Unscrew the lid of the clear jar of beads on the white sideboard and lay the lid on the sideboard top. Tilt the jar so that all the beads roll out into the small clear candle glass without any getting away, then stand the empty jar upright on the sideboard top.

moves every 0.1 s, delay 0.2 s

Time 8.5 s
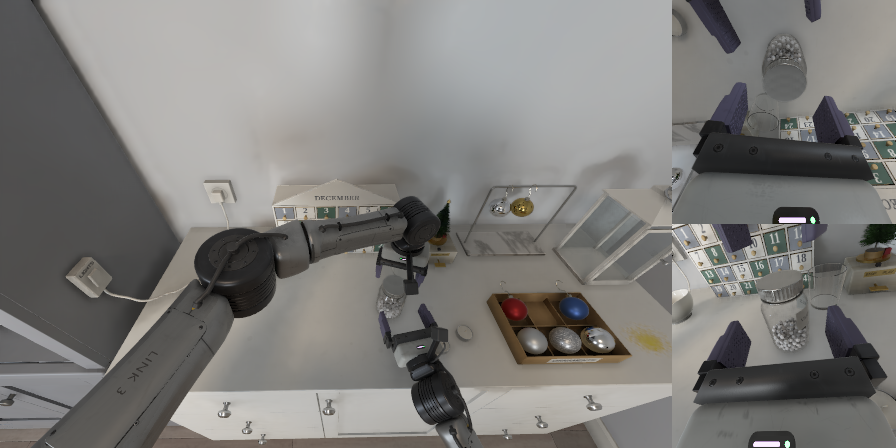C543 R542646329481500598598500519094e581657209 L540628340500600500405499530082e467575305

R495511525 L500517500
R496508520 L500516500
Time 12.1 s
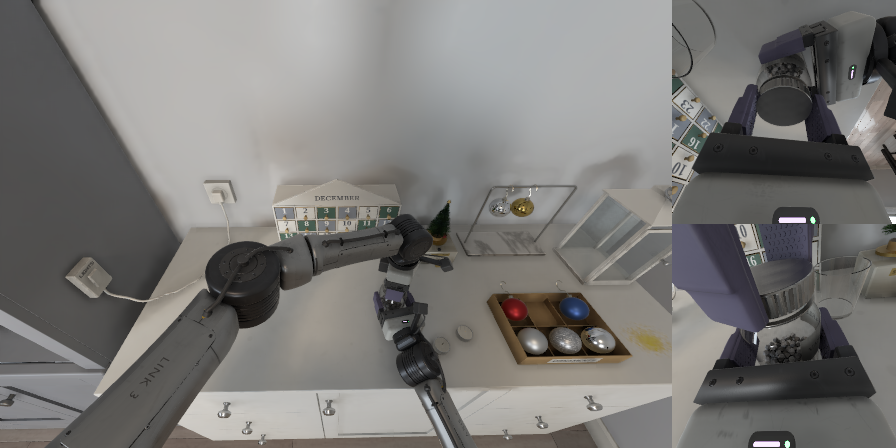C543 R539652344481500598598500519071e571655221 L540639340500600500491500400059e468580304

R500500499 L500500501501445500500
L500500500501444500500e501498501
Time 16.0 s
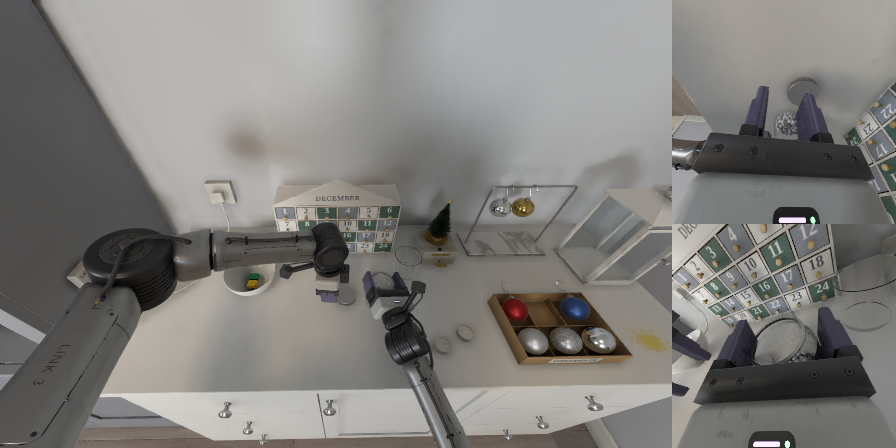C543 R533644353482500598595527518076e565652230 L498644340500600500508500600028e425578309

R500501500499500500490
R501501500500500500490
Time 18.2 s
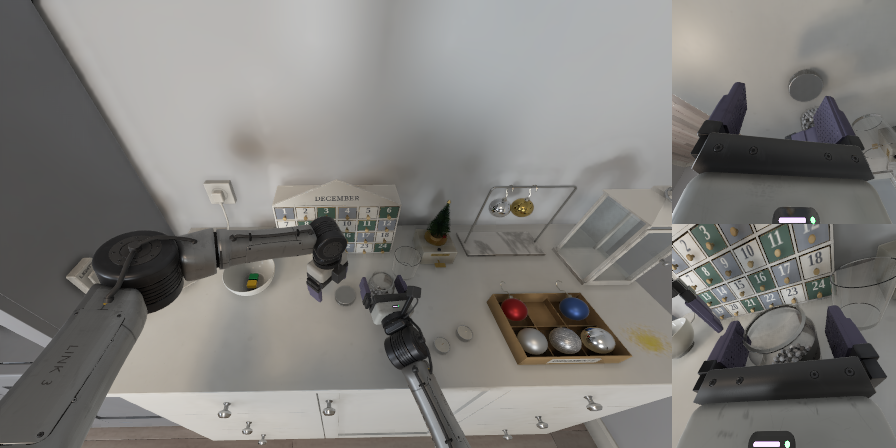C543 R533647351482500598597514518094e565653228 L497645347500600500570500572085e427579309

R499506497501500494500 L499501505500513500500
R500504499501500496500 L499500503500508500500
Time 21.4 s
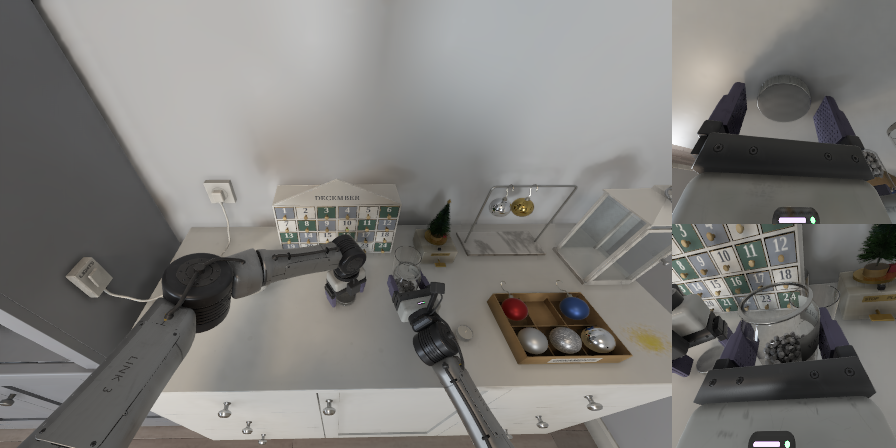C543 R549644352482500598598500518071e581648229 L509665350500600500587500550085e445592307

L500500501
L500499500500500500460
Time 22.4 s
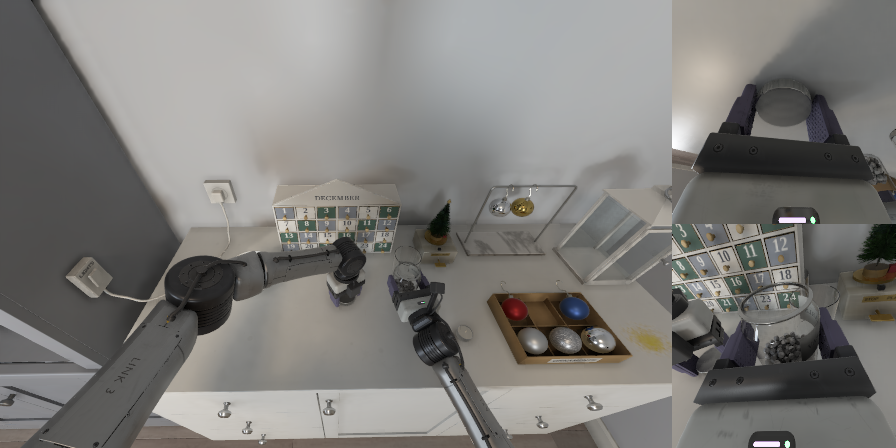C543 R549644352482500598598500518071e581648229 L509666351500600500587500550060e445592307

L500500501500500500490
hold
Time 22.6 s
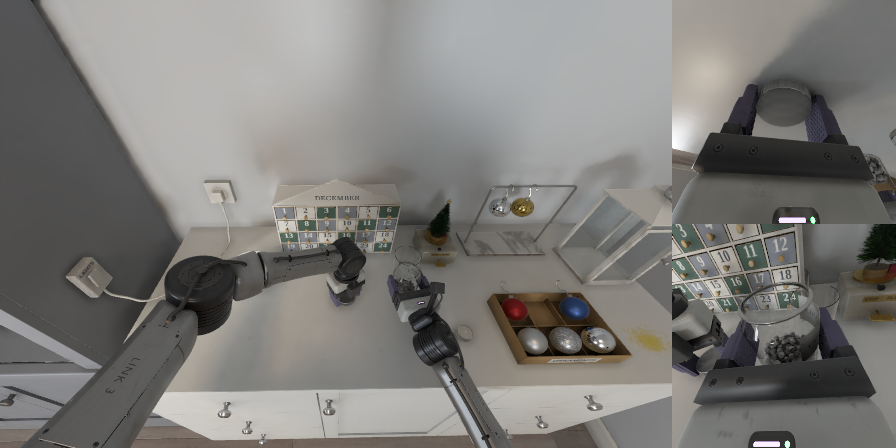C543 R549644352482500598598500518071e581648229 L509666350500600500587500550060e445592307

hold
hold
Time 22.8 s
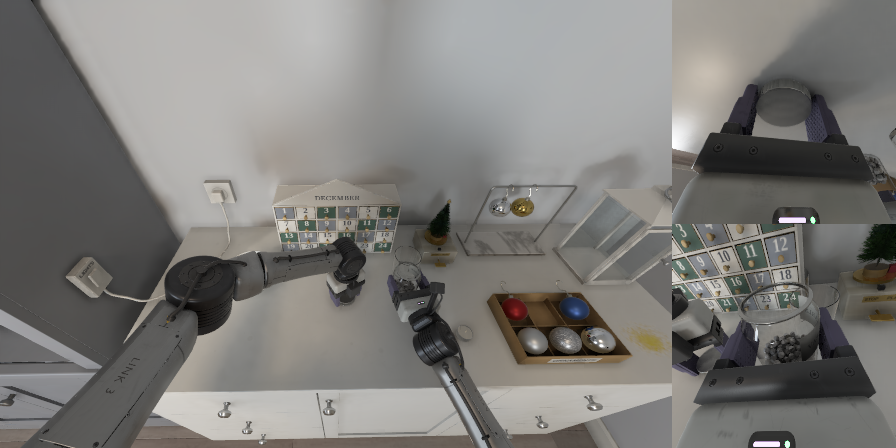C543 R549644352482500598598500518071e581648229 L509666351500600500587500550060e445592307

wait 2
R498499501499500502500 L499495499
R494499503499500505500 L496491499
R489498505498500510500 L489486498
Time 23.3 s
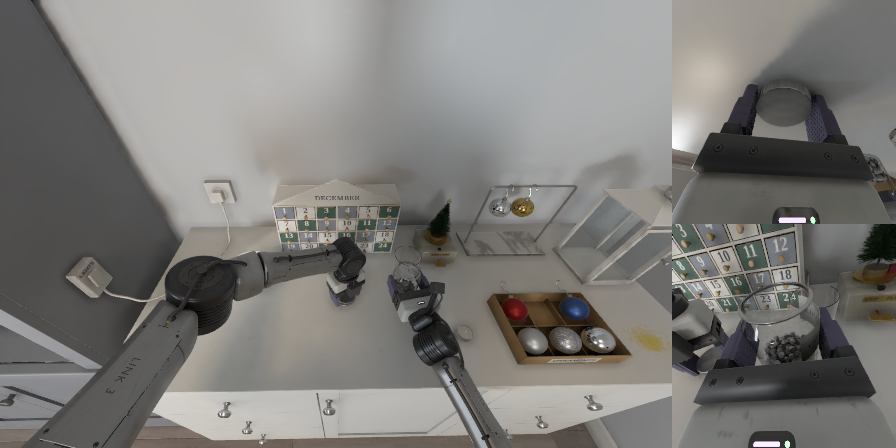C543 R549644352482500598598501518071e581648229 L509665350500600500587500550060e445592307

R484498507497500514500 L481486496
R481497509497500517500 L472490494
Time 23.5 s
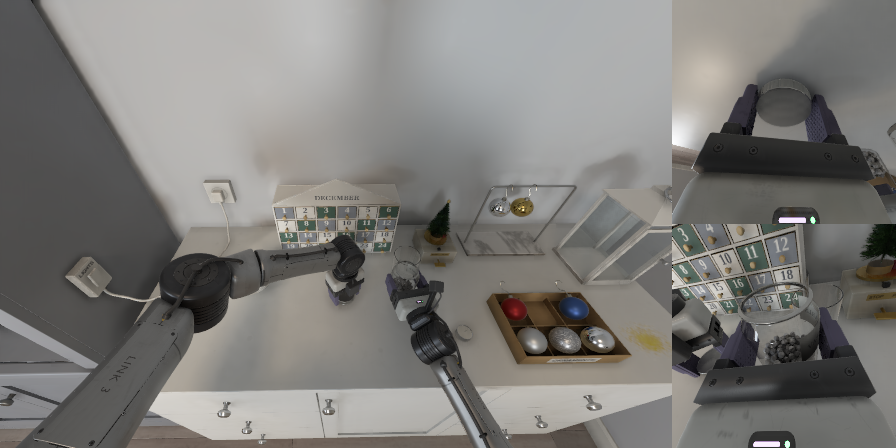C543 R547644353482500598598505518071e580648229 L508664350500600500587500550060e444591308

R479497510497500519500 L464495492e461490500
R479497509496500520500 L459499490e458491498
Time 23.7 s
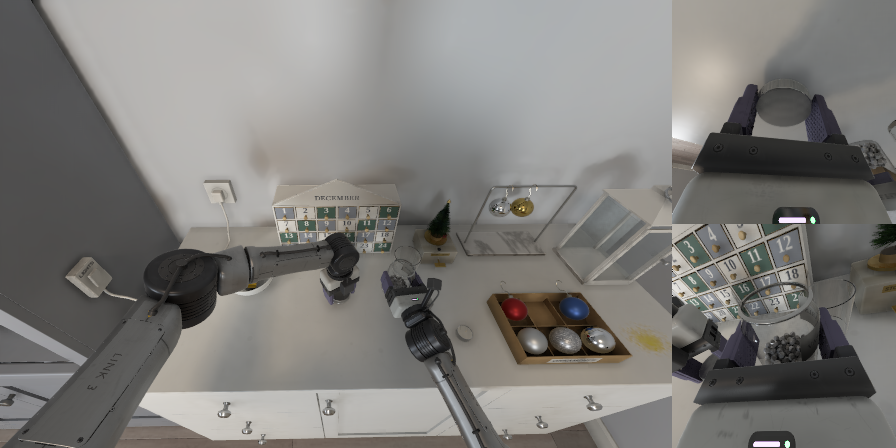C543 R543643355481500598596520518071e575648232 L502660349500600500587500550060e435588308

R479497509496500519500 L459501490e460494496
R482497510497500519500 L465506492
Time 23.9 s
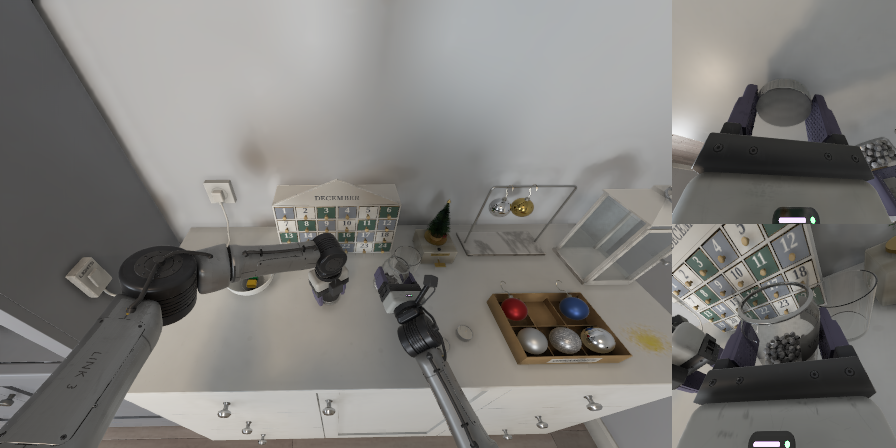C543 R539643357481500598593531518071e572649233 L495660347500600500587500550060e431587308

R484497511497500519500 L473509494
R489497513496500519500 L482512495
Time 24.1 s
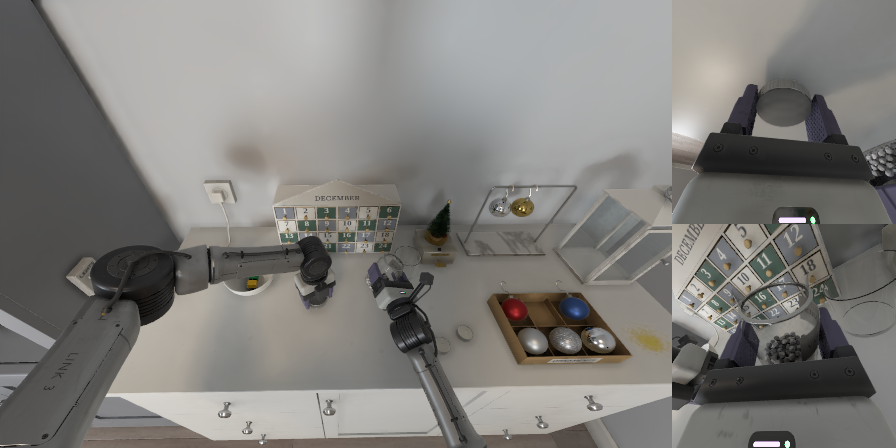C543 R535643359481500598588545517071e567649234 L486660345500600500587500550060e422586308

R493498515496500518500 L490512498
R497499516496500518500 L497509499
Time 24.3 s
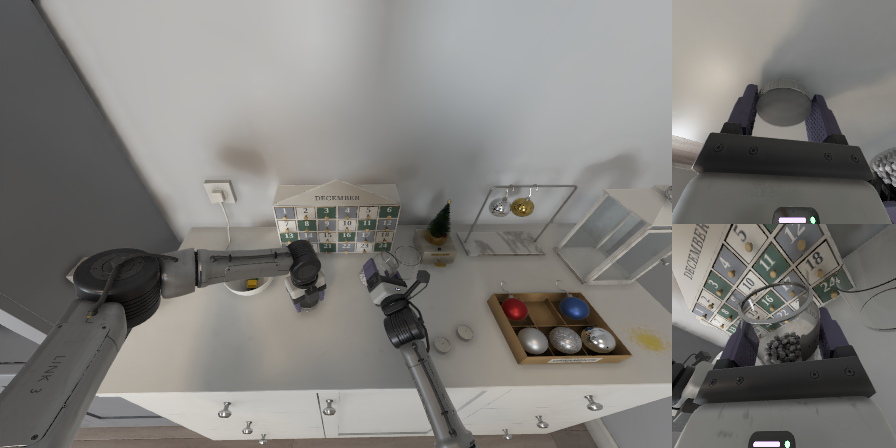C543 R531642362481500598579560515071e560648238 L480663344500600500586500550060e415587306

R499500516497501519500 L500505500500500500516
R499499515497501518500
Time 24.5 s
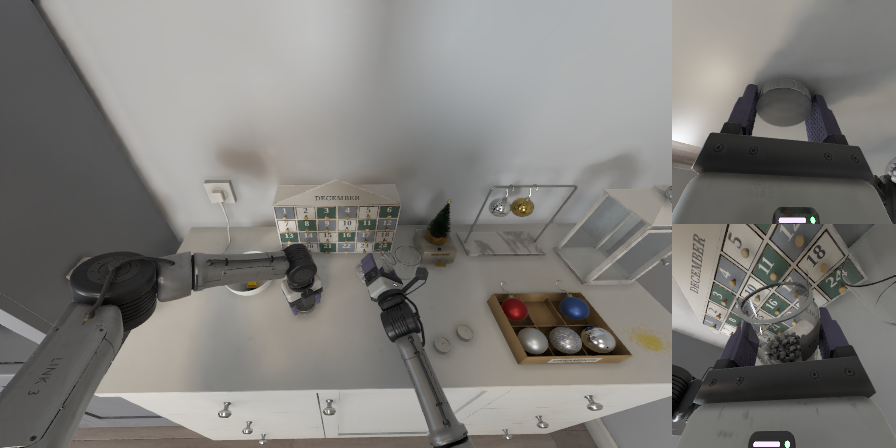C543 R531642365481500598572568514071e559647239 L479665344500600500587500550060e414588306

R499500514497500515500
R500499511498500511500
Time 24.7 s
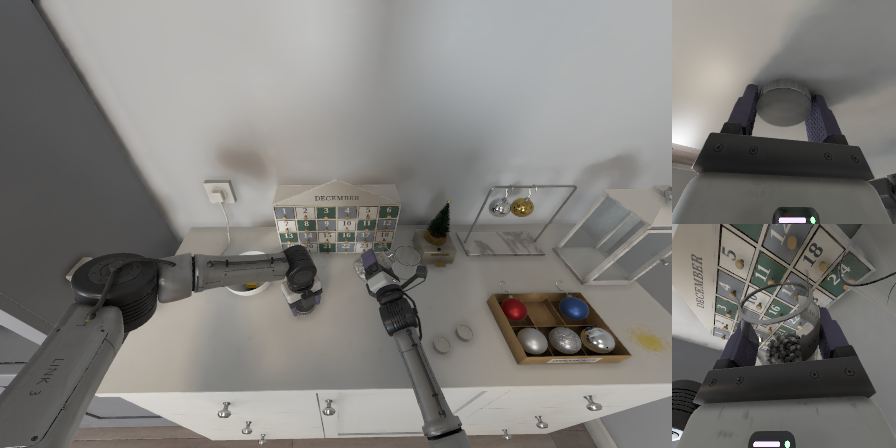C543 R530642369482500598559580511071e555644243 L480666344500600500587500550060e414588306

R500499507498500508500 L501500501
hold
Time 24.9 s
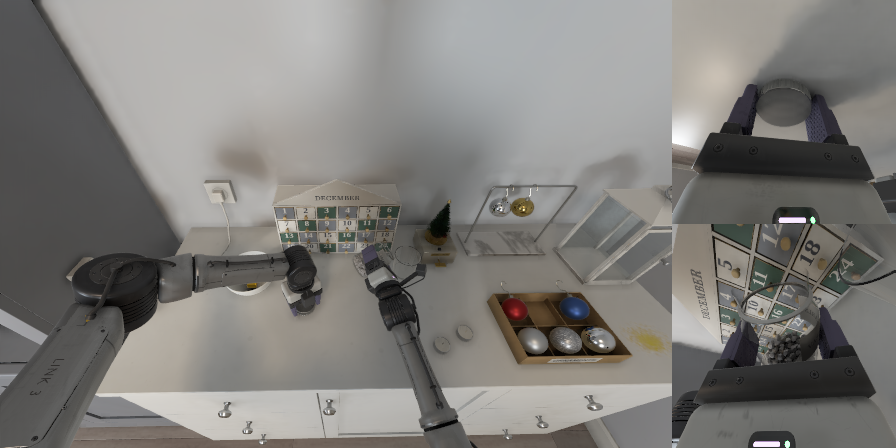C543 R530642371482500598554584510071e554643245 L479666344500600500587500550065e414588306

hold
hold
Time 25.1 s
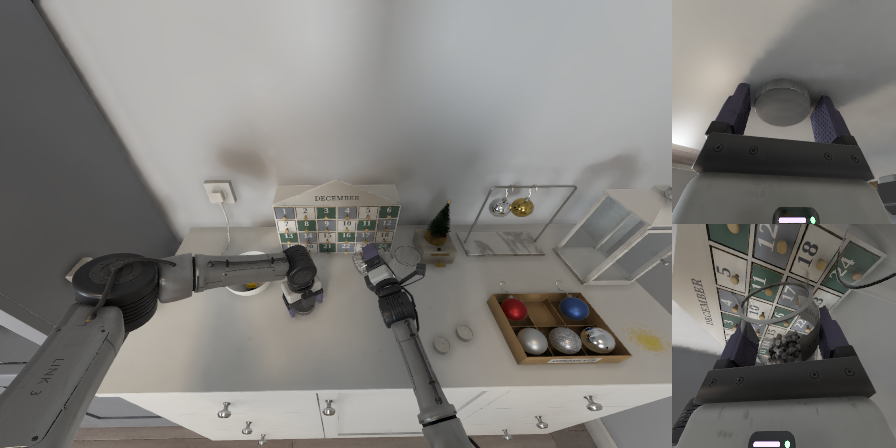C543 R530642372482500598549587509071e554642246 L480666344500600500587500550076e414588306

L500500500
hold
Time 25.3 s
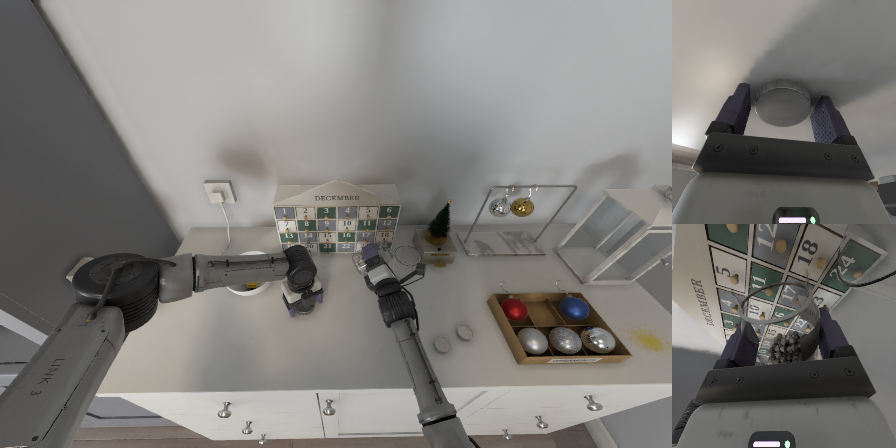C543 R530642372482500598549587509071e554641246 L480666344500600500587500550076e414588306

hold
hold
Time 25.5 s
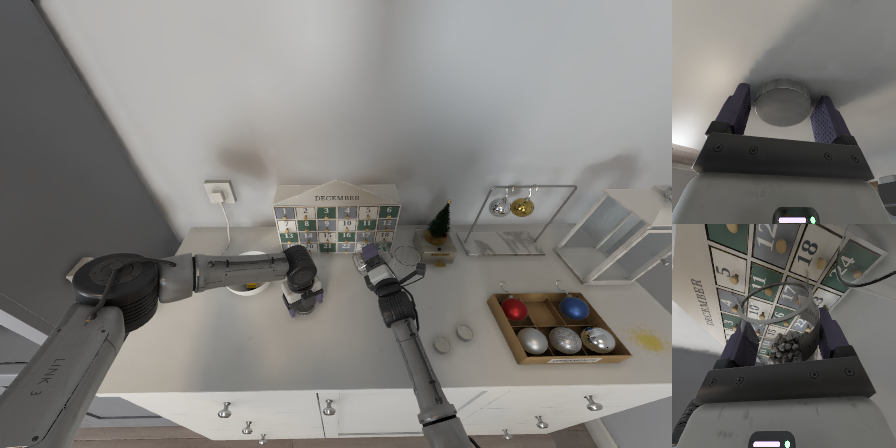C543 R530642372482500598549587509071e554641246 L480666344500600500587500550076e414589306

hold
hold
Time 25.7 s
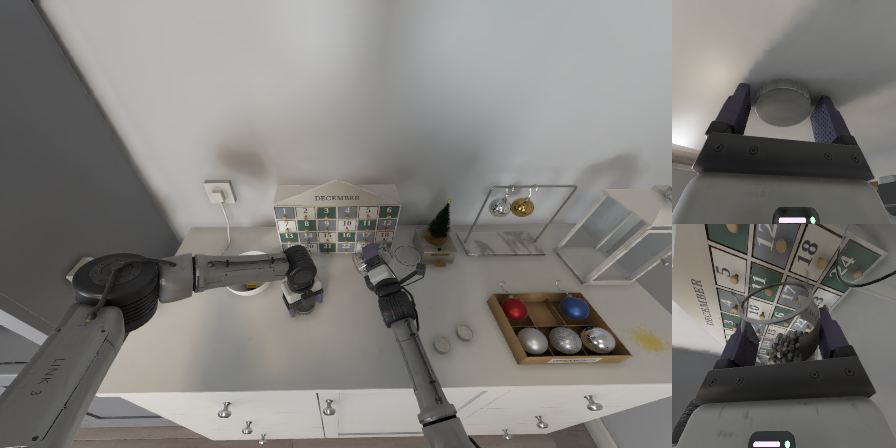C543 R530642372482500598549587509071e554641246 L480666344500600500587500550076e414589306

hold
hold
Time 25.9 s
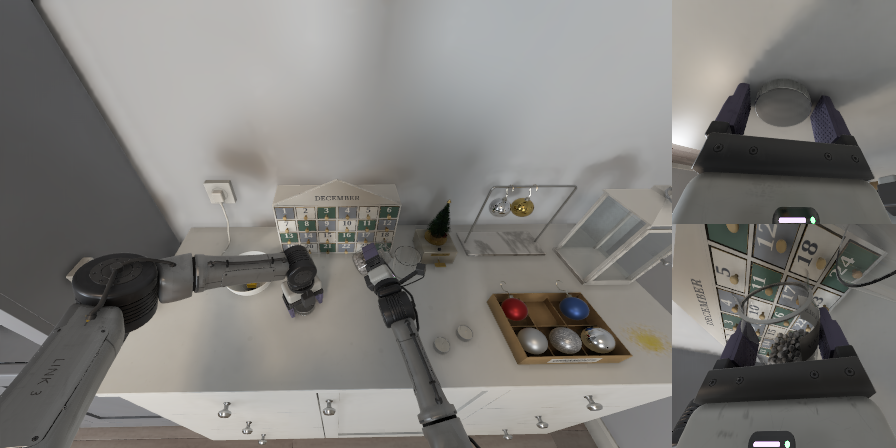C543 R530642372482500598549586509071e554641246 L480666344500600500587500550076e414589306

R502499501500500503500 L500494500
R503497501499500506500 L500487500
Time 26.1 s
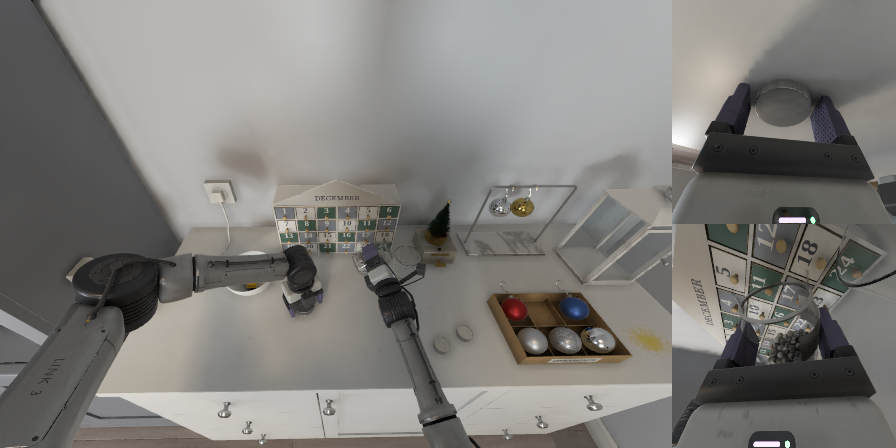C543 R530642372482500598549586509071e554641246 L480666344500600500587500550076e414589306

R506495502498500510500 L499476500
R507493502497500514500 L497467499
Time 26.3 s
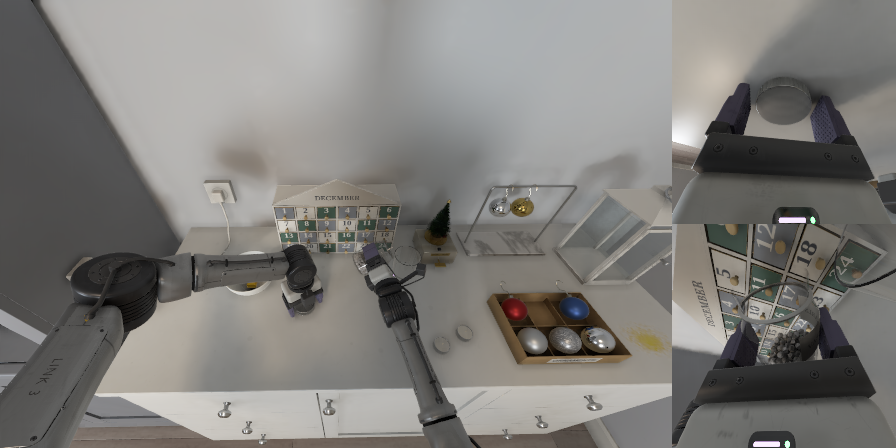C543 R531642372482500598547588509071e554641246 L479665343500600500587500550076e414588306

R508492502497500517500 L494459497e487476499
R508492502497500517500 L491454495e483473497
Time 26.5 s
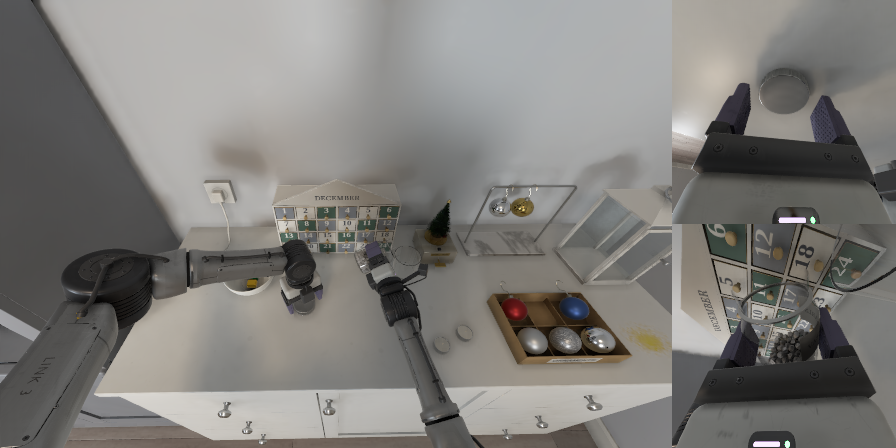C543 R532640372482500598537593506071e555641247 L479657343500600500587500550076e411584306

R509493502497500517500 L489452494e480473495
R508493502497500517500e503500501 L489455494
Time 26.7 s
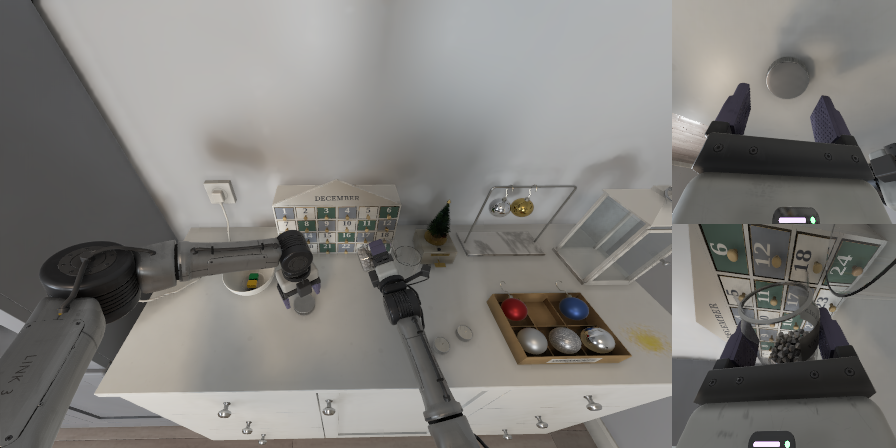C543 R533639373482500598527596505071e556641247 L478650342500600500587500550076e410581306

R507493501497500517500e501497501 L491465495
R506493502497500516500e501496501 L494477497
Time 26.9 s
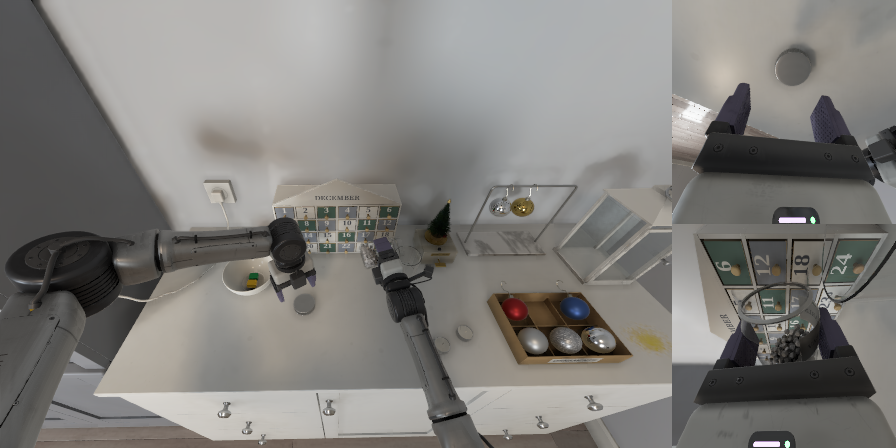C543 R536637373482500598512599502071e558640247 L475637341500600500587500550076e404572304

R506496502497500515500 L497491498
R506496501498500514500
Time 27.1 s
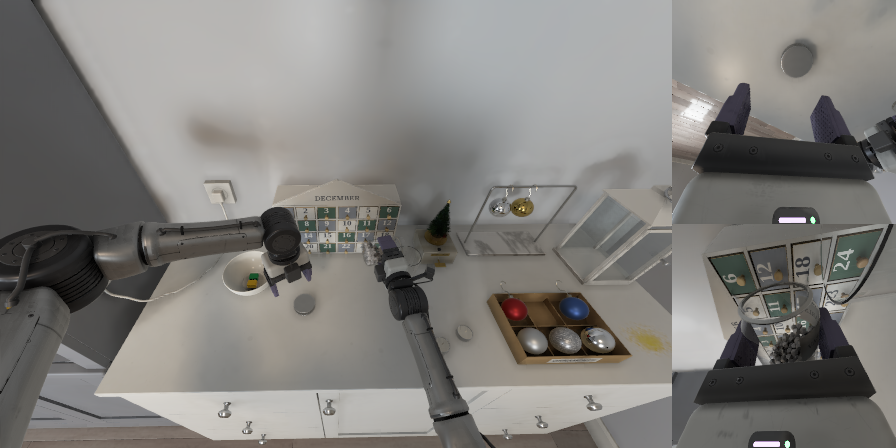C543 R537636373481500598500600500071e558640247 L473632340500600500587500550076e402570303

R505496501498500512500 L500500500
R505496501498500511500
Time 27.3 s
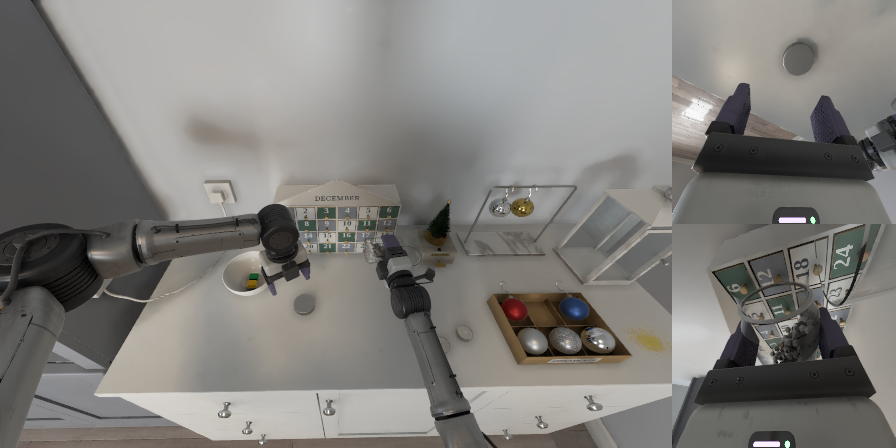C543 R538635374481500598489599498071e558640247 L473631340500600500587500550076e402570303

R504496501498500510500
R504497501498500510500
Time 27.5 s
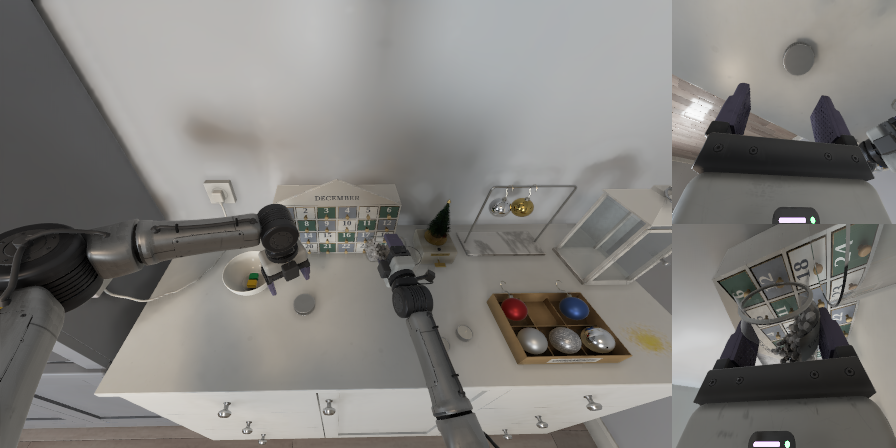C543 R539635374481500598481598497071e559640248 L473631340500600500587500550076e402570303

R503497501498500510500
R503497501498500509500
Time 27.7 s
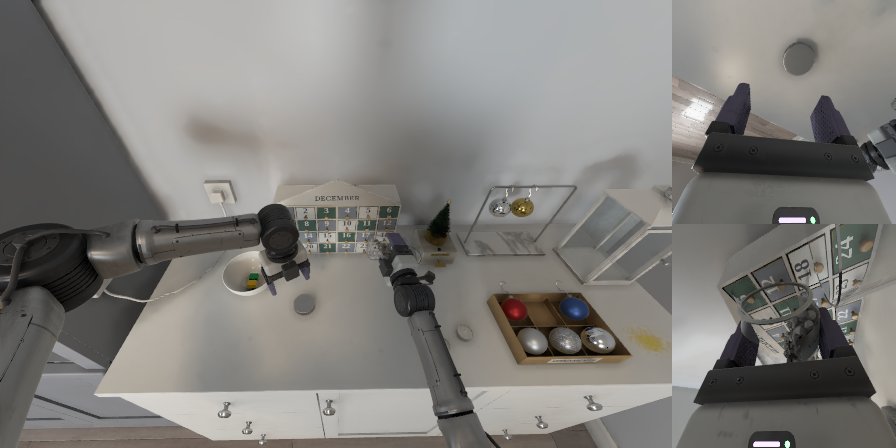C543 R540634374481500598474596495071e559640248 L473631340500600500587500550076e402570303

R504497501498500509500
R504497501499500509500
